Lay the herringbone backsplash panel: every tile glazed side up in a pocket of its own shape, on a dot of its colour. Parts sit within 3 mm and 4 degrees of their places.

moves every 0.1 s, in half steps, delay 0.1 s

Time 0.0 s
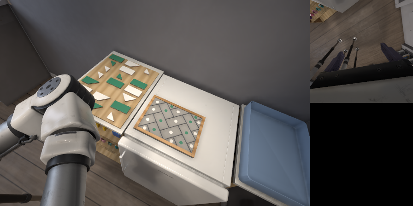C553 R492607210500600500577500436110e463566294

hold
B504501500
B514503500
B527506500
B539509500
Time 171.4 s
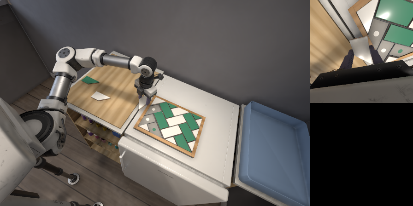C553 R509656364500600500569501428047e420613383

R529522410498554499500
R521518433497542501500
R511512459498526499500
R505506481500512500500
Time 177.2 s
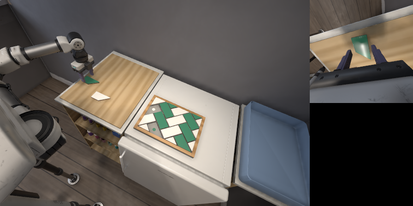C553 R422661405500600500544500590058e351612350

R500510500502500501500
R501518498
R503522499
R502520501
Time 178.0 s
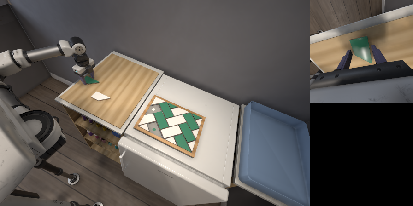C553 R422666405500600500544500590058e350615350

R502500501500500500479
hold
hold
hold
hold
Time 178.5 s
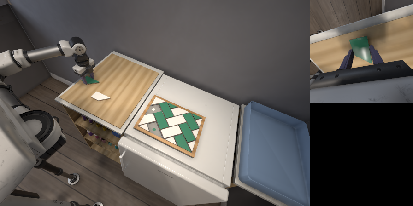C553 R422666405500600500544500590048e350615350

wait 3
R500486500
R500472500
R503456497
R512448490500502500500
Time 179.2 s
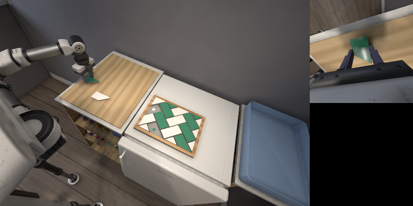C553 R422663405500600500544500590047e351613350

R535456475500508500500
R557470457499514502500
R577484441499516502500
R592494432498520499500
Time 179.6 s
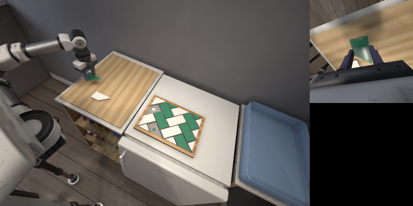C553 R429654400500600500549500587047e354608351

R599500428498522499500
R599500428500522500500
R600500426500522500500e563476543
R600500426499520497500e572496552
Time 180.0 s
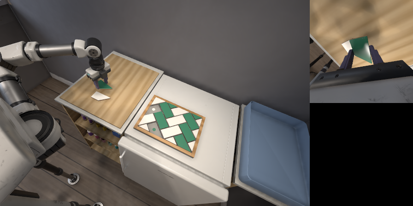C553 R450653384499600500562500578047e364604360

R600500426499520497500e583516563
R599502428498522499500
R597500427498522499500
R600500426500522500500e613506546
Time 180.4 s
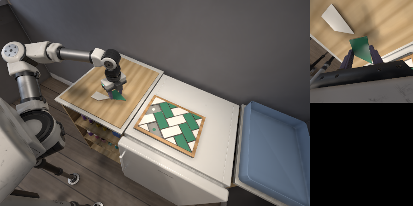C553 R472654368499600500574500567047e383604372

R600500426501522498500e621516543
R599504428501522498500
R599510428498522499500
R599516428498520499500
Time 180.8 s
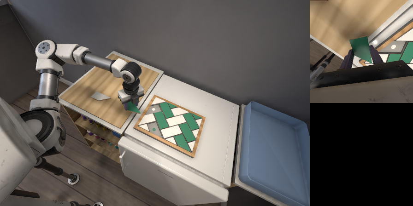C553 R494654352500600500584500554047e409604380

R597520429501520498500
R590522435501520498500
R573522446499516497500
R555518461499512497500
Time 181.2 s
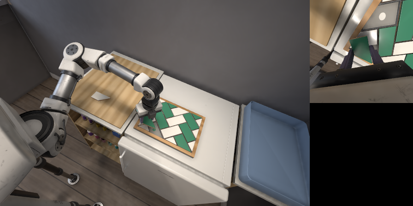C553 R517659335499600500592501539047e440604378

R534512478
R516506491500504500500
R505502498500502500500
hold
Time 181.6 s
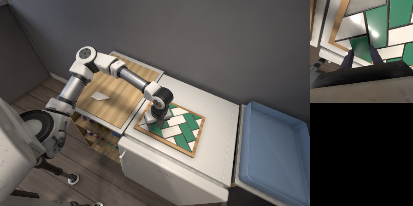C553 R524661331500600500594500535047e446605377

hold
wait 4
R500506500
R500510500
R500512500
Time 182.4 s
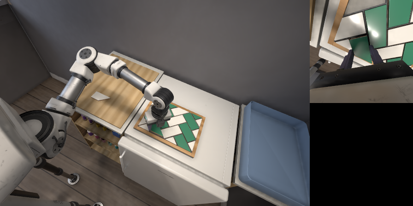C553 R524662331500600500594500535047e446605377

R500510500503500499500
R500508500
R501506498500500500500
R500506500
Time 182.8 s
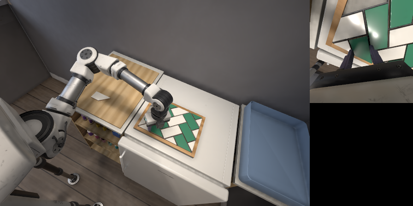C553 R524664331500600501594499535047e446605377

R500504500
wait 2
R500502500500500500510
R500502500500500500508
hold
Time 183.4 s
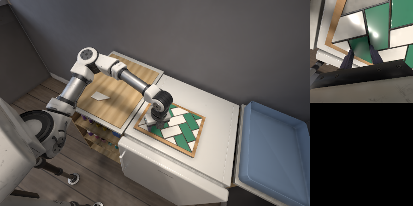C553 R524665331500600501594500535047e446606377

hold
hold
hold
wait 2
R500490500
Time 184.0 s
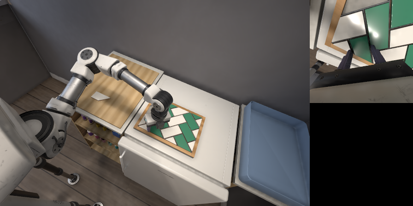C553 R524665331500600501594500535055e446606377

R497476501
R494460504500498500500e493500502
R484454509500496500503e488512508
R461462524500488500500e460508515
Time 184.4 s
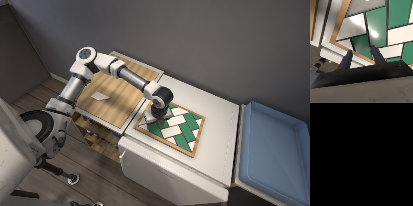C553 R523658331500600500594500535055e445605377

R435474538500480500500
R408486551500474500500
R392496560500470500500
R386500564499468502500
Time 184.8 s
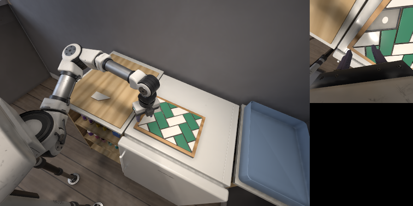C553 R507653340501600501587499550058e430606381

R384500566499466502500
R384502566499466502500
R384504566499466502500
R384510566499466502500
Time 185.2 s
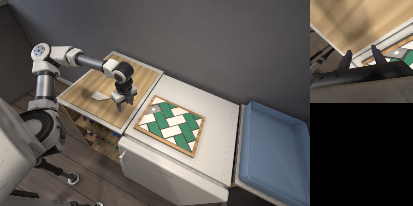C553 R481654355500600500571500570058e399609380

R384514566500466500500
R388520565500468500500e376510431
R396522562499470502500e394496424
R414520549499476502500e423502437
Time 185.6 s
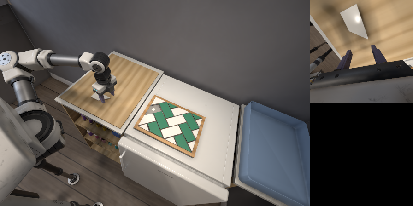C553 R457657369501600500552500586058e370614368

R435518536500482500500e448516457
R462512522502488501500
R481506510501494503500
R494502504
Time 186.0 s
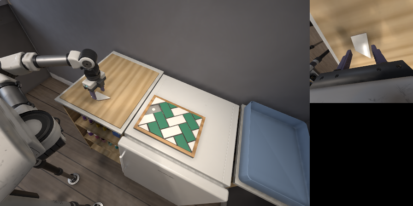C553 R444660376500600500541500591058e357616358

hold
hold
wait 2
R500508500
R500518500
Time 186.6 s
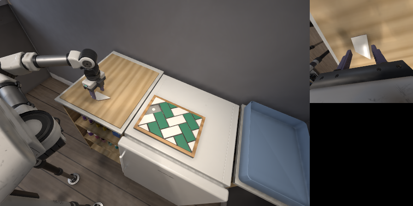C553 R444660376500600500541500591058e357616358

R500522500
R500522500
R500516500501500498500
R500510500
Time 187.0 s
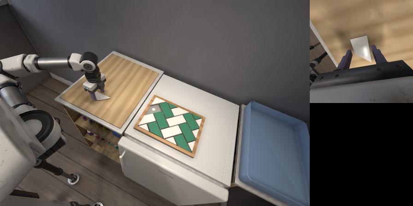C553 R444665376499600500541500591058e356618358

hold
hold
R500500500500500500479
hold
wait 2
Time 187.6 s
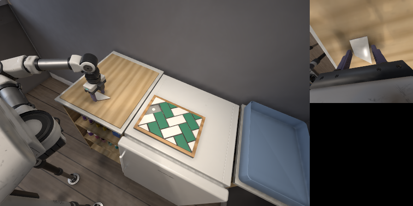C553 R444666376500600500541500591058e356619358

hold
hold
hold
hold
R500486500
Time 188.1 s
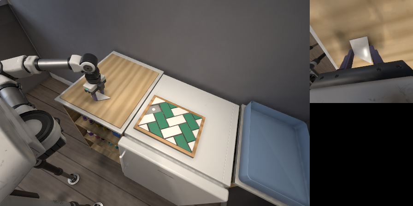C553 R444666376500600500541500591047e356619358

R500472500
R504456500500504500500
R513448499500512500500
R530456494499526502500
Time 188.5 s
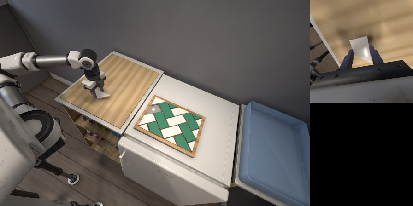C553 R445659376500600500543499590047e357616358

R550472491499542502500
R568486489500558500500
R580494487500568500500e569478545
R585500485500574500500e576472541
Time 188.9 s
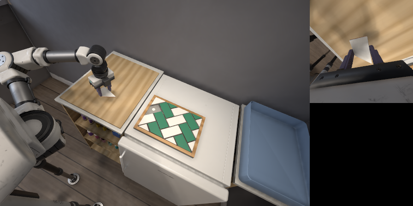C553 R457653374500600500572500569047e367614366

R587500485500576500500e583492546
R587500485499574497500
R587500485499574497500
R587500483500576500500
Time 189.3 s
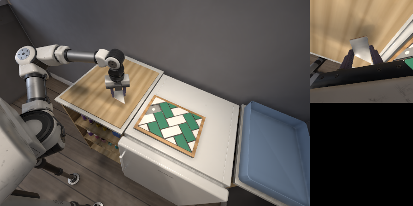C553 R476653370500600499598500520047e385611375

R587500483502576501500
R587502483500574500500e588484516
R585504485500574500500e583478507
R587506485501574498500e586500509
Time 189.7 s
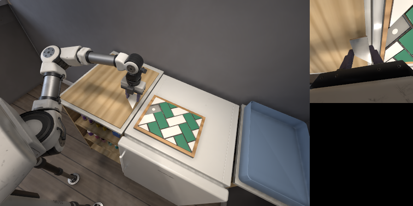C553 R495654367499600500593501463047e406612382

R587514485499574497500e588520509
R584520486499572497500
R578522486501568498500
R564522490501556498500
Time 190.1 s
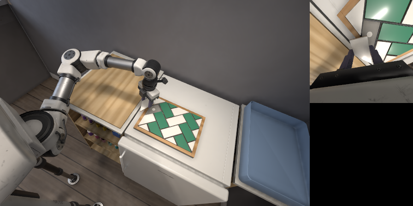C553 R514657364499600499560500420047e425615384

R548518492500542500500
R527510495500526500500
R514506497501512498500
hold
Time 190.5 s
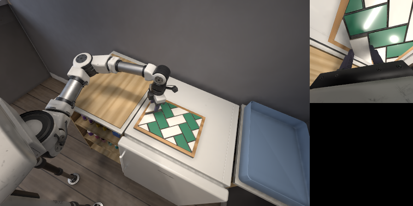C553 R523660362499600500536500407047e436618383

hold
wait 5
R500506500
R500512500
R498514499
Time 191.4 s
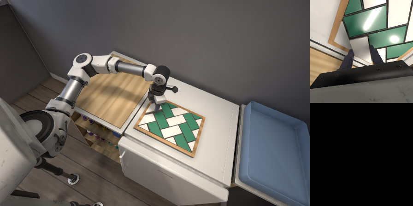C553 R523661362500600500535500406047e436619383

R498512499
R499508502
R501506503
R500504500
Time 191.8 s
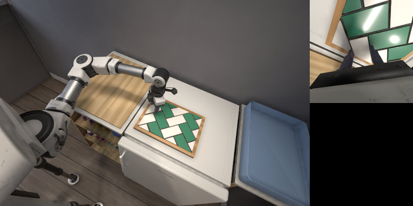C553 R523664362500600500535500406047e436620383

R501504498
R500502500
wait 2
R500500500500500500510
R500500500500500500508
hold
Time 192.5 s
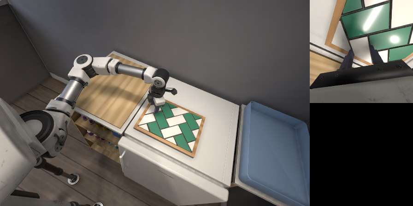C553 R523665362500600500535500406047e436620384

hold
hold
hold
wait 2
R500490500
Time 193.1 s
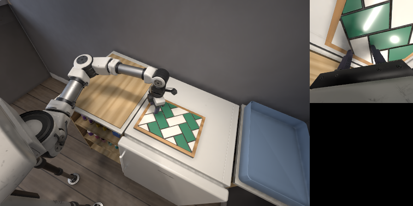C553 R523665362500600500535500406055e436620384

R500474500500500500540
R501442496500500500540
R502410490500500500540
R505388474500500500540
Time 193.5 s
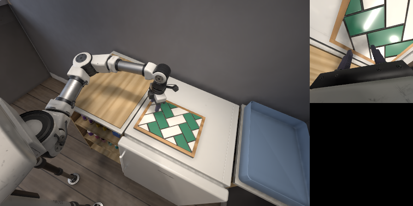C553 R523653361500600500535500406055e437614382

R507378458499500502540
R511376442499500502540
R512376432500500500540
R511386430500500500540
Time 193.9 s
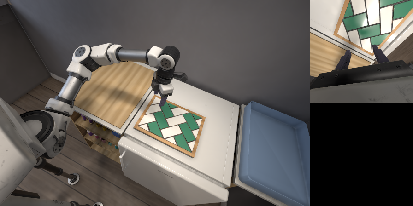C553 R525629351500600499535499406072e442604377

R510400433500500500531
R509422446
R509444459
R505468476
